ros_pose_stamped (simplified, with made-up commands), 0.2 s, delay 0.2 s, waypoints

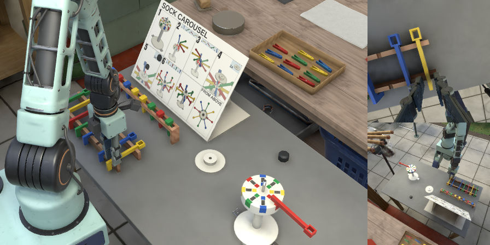R 271 204 58, 0 0 -100, 7 -100 0, 24. Base. Camera -121 -688 1152, 41 57 -71, 82 -58 0
pose: {position: {x: 0.2711, y: 0.2043, z: 0.0576}, orientation: {x: 0.999, y: 0.035, z: 0.000, w: 0.002}}
gripper: {position: 0.0236}
base: {forward: 0.0000, left: 0.0000, turn_left: 0.000}

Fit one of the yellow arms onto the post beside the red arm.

pose: {position: {x: 0.2712, y: 0.2041, z: 0.0558}, orientation: {x: 0.999, y: 0.035, z: 0.000, w: 0.002}}
base: {forward: 0.0000, left: 0.0002, turn_left: 0.000}
